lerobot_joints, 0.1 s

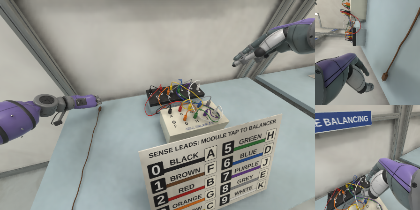R joints 105 81 -55 130 -106 71 -85, 470 -240 372, 32 56 -77, 87 -50 0, 15, tips 15 25 125, 15 68 126, 6 43 74, -10 40 66. L joints 73 67 -71 81 133 -23 -126, 597 359 67, 75 13 -64, -18 98 0, 13, tips 15 -27 125, 16 -66 125, 6 -44 74, -10 -40 66. Torso joints 469. Base. Head 0 46. Camera 149 0 508, 70 0 -72, 0 -100 0
{"right_j1.pos": 105.1, "right_j2.pos": 80.8, "right_j3.pos": -55.5, "right_j4.pos": 129.6, "right_j5.pos": -105.6, "right_j6.pos": 71.5, "right_j7.pos": -85.2, "right_grip.pos": 16, "right_thumb_x.pos": 14.9, "right_thumb_y.pos": 25.5, "right_thumb_z.pos": 124.5, "right_index_x.pos": 15.2, "right_index_y.pos": 68.2, "right_index_z.pos": 125.8, "right_middle_x.pos": 5.8, "right_middle_y.pos": 43.5, "right_middle_z.pos": 74.1, "right_ring_x.pos": -9.9, "right_ring_y.pos": 40.1, "right_ring_z.pos": 66.2, "left_j1.pos": 72.7, "left_j2.pos": 67.4, "left_j3.pos": -70.8, "left_j4.pos": 80.8, "left_j5.pos": 132.5, "left_j6.pos": -22.8, "left_j7.pos": -126.4, "left_grip.pos": 14, "left_thumb_x.pos": 14.7, "left_thumb_y.pos": -26.7, "left_thumb_z.pos": 124.7, "left_index_x.pos": 15.6, "left_index_y.pos": -66.4, "left_index_z.pos": 125.3, "left_middle_x.pos": 6.1, "left_middle_y.pos": -43.8, "left_middle_z.pos": 74.3, "left_ring_x.pos": -9.8, "left_ring_y.pos": -40.3, "left_ring_z.pos": 66.0, "t1.pos": 468.5, "forward.pos": 0.0, "left.pos": 0.0, "turn_left.pos": 0.0, "pan.pos": 0.0, "tilt.pos": 45.8}

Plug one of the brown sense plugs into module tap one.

{"right_j1.pos": 105.1, "right_j2.pos": 80.8, "right_j3.pos": -55.5, "right_j4.pos": 129.6, "right_j5.pos": -105.6, "right_j6.pos": 71.5, "right_j7.pos": -85.2, "right_grip.pos": 16, "right_thumb_x.pos": 15.1, "right_thumb_y.pos": 25.4, "right_thumb_z.pos": 124.5, "right_index_x.pos": 15.0, "right_index_y.pos": 68.5, "right_index_z.pos": 125.8, "right_middle_x.pos": 5.7, "right_middle_y.pos": 43.4, "right_middle_z.pos": 74.1, "right_ring_x.pos": -9.9, "right_ring_y.pos": 39.7, "right_ring_z.pos": 66.2, "left_j1.pos": 71.9, "left_j2.pos": 67.0, "left_j3.pos": -70.1, "left_j4.pos": 80.2, "left_j5.pos": 133.1, "left_j6.pos": -23.2, "left_j7.pos": -127.6, "left_grip.pos": 14, "left_thumb_x.pos": 14.9, "left_thumb_y.pos": -26.9, "left_thumb_z.pos": 124.7, "left_index_x.pos": 15.4, "left_index_y.pos": -66.2, "left_index_z.pos": 125.2, "left_middle_x.pos": 6.0, "left_middle_y.pos": -43.8, "left_middle_z.pos": 74.2, "left_ring_x.pos": -9.8, "left_ring_y.pos": -39.7, "left_ring_z.pos": 65.8, "t1.pos": 468.5, "forward.pos": 0.0, "left.pos": 0.0, "turn_left.pos": 0.0, "pan.pos": 0.1, "tilt.pos": 45.8}
